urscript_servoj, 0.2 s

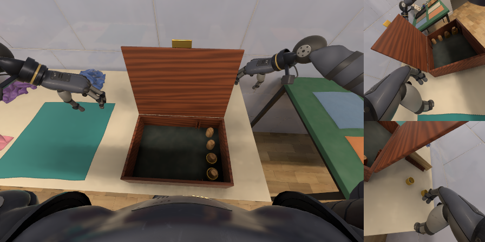R joints 86 66 -85 97 100 -53 -39, 574 -291 157, 20 -10 -97, 46 89 1, 61, tips 15 11 125, 23 87 126, 6 86 125, -10 41 65, -21 39 59. L joints 48 84 -37 115 116 -75 -44, 409 318 203, 0 0 -100, -30 95 0, 49, tips 15 -14 125, 23 -79 125, 6 -78 125, -10 -40 66, -21 -39 60. Torso joints 657. Base. Head 0 57. Camera 120 0 555, 54 0 -84, 0 -100 0
servoj([1.4932, 1.1437, -1.4904, 1.6973, 1.7398, -0.9253, -0.6845]) # right
rq_move(93) # right
set_thumb([0.015, 0.011, 0.125]) # right
set_index([0.023, 0.087, 0.126]) # right
set_middle([0.006, 0.086, 0.125]) # right
set_ring([-0.010, 0.041, 0.065]) # right
set_little([-0.021, 0.039, 0.059]) # right
servoj([0.8332, 1.4604, -0.6506, 2.0007, 2.0235, -1.3008, -0.7743]) # left
rq_move(124) # left
set_thumb([0.015, -0.014, 0.125]) # left
set_index([0.023, -0.079, 0.125]) # left
set_middle([0.006, -0.078, 0.125]) # left
set_ring([-0.010, -0.040, 0.066]) # left
set_little([-0.021, -0.039, 0.060]) # left
set_torso([0.657])
set_base([0.000, 0.000, 0.0000])
set_head([-0.0008, 0.9991])

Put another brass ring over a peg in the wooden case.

servoj([1.4491, 1.0299, -1.4711, 1.5387, 1.7806, -0.9288, -0.8441]) # right
rq_move(74) # right
set_thumb([0.015, 0.005, 0.124]) # right
set_index([0.023, 0.089, 0.126]) # right
set_middle([0.006, 0.088, 0.125]) # right
set_ring([-0.010, 0.040, 0.066]) # right
servoj([0.8325, 1.4599, -0.6511, 1.9995, 2.0238, -1.3005, -0.7754]) # left
rq_move(125) # left
